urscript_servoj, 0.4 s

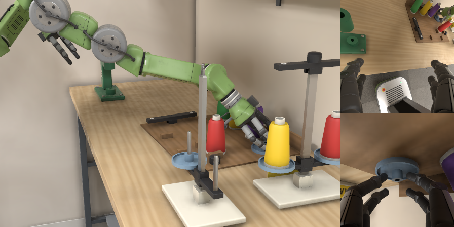R joints 20 34 13 29 -17 -43 -38, 710 -503 37, 51 -49 -71, 69 72 0, 35, tips 18 -26 146, 18 25 147, -18 25 146, -18 -26 147. L joints 39 -41 34 133 107 -150 123, 333 187 211, 45 -47 -76, -32 -88 35, 126, tips 18 74 147, 18 -74 147, -18 -74 147, -18 74 147. Torso joints 763. Base. Camera -117 -1440 516, 45 84 -31, 88 -47 -1
servoj([0.3492, 0.5996, 0.2316, 0.5013, -0.3002, -0.7524, -0.6690]) # right
rq_move(184) # right
set_thumb([0.018, -0.026, 0.146]) # right
set_index([0.018, 0.025, 0.147]) # right
set_middle([-0.018, 0.025, 0.146]) # right
set_ring([-0.018, -0.026, 0.147]) # right
servoj([0.6728, -0.7071, 0.5921, 2.3193, 1.8693, -2.6145, 2.1524]) # left
rq_move(0) # left
set_thumb([0.018, 0.074, 0.147]) # left
set_index([0.018, -0.074, 0.147]) # left
set_middle([-0.018, -0.074, 0.147]) # left
set_ring([-0.018, 0.074, 0.147]) # left
set_torso([0.763])
set_base([0.000, 0.000, 0.0000])

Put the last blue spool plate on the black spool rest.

servoj([0.3488, 0.5978, 0.2333, 0.5023, -0.2989, -0.7537, -0.6699]) # right
rq_move(219) # right
set_thumb([0.018, -0.015, 0.146]) # right
set_index([0.018, 0.013, 0.147]) # right
set_middle([-0.018, 0.015, 0.146]) # right
set_ring([-0.018, -0.015, 0.147]) # right
set_base([0.000, 0.000, 0.0001])
